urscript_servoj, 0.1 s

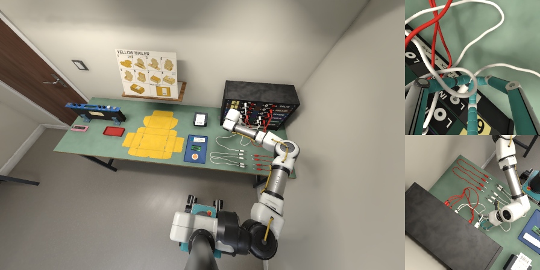R joints 97 26 -111 87 69 -78 -33, 744 -188 905, 32 -30 -90, -9 93 -34, 0, tips 0 -12 199, 3 1 200, -4 3 202. Torso joints 351. Base. Camera 78 4 1860, 50 8 -86, 16 -99 0
servoj([1.6848, 0.4623, -1.9436, 1.5157, 1.2027, -1.3616, -0.5703])
rq_move(254)
set_thumb([0.000, -0.012, 0.199])
set_index([0.003, 0.001, 0.200])
set_middle([-0.004, 0.003, 0.202])
set_torso([0.351])
set_base([0.000, 0.000, 0.0000])

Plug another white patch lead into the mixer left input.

servoj([1.6850, 0.4620, -1.9429, 1.5136, 1.2027, -1.3610, -0.5733])
rq_move(205)
set_thumb([0.000, 0.011, 0.190])
set_index([-0.026, -0.015, 0.184])
set_middle([0.028, -0.016, 0.182])
